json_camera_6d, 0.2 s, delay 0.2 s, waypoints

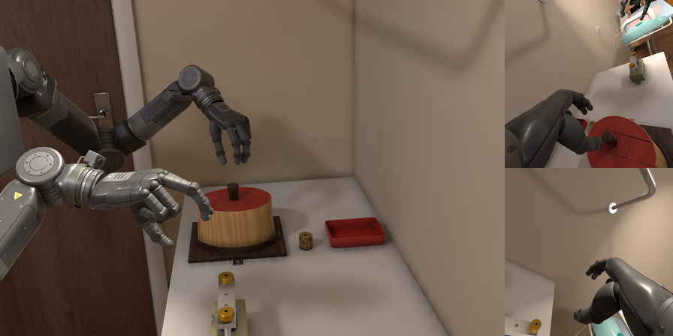R -102 88 851, 67 72 14, 72 -59 -37, 70, tips 15 4 125, 23 89 126, 6 89 125, -10 40 66, -22 39 59. L -48 -22 1324, 19 98 11, -61 3 79, 52, tips 15 -13 125, 24 -80 125, 6 -80 125, -10 -40 66, -22 -40 59. Base. Camera 653, -6 -94 -35
{"right": {"position": [-0.102, 0.088, 0.851], "rotation": [0.183, -0.353, 0.918, 0.715, -0.592, -0.371], "gripper": 0.070, "thumb": [0.015, 0.004, 0.125], "index": [0.023, 0.089, 0.126], "middle": [0.006, 0.089, 0.125], "ring": [-0.010, 0.040, 0.066], "little": [-0.022, 0.039, 0.059]}, "left": {"position": [-0.048, -0.022, 1.324], "rotation": [-0.770, 0.217, -0.600, -0.609, 0.030, 0.793], "gripper": 0.052, "thumb": [0.015, -0.013, 0.125], "index": [0.024, -0.080, 0.125], "middle": [0.006, -0.080, 0.125], "ring": [-0.010, -0.040, 0.066], "little": [-0.022, -0.040, 0.059]}, "base": [0.000, 0.000, 0.000]}

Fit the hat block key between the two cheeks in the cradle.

{"done": true}
